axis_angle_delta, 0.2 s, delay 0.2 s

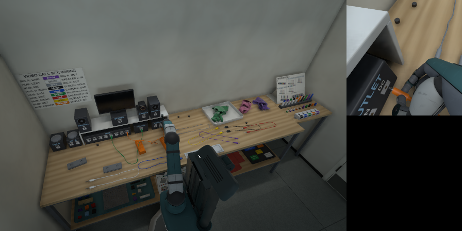R -61 -704 33, 49 -56 -66, -84 -11 -53, 1, tips 19 34 106, 19 56 108, 7 45 63. Base. Camera 294 497 1282, -27 -70 -66, -94 34 3

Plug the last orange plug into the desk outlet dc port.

position: 0.0 -0.4 0.1; rotation: 0.82 0.19 0.54 2.2; gripper: 0.0; thumb: 0.1 0.4 -0.2; index: 0.1 -0.4 -0.2; middle: 0.0 0.0 -0.1
base: 0.0 0.0 0.0
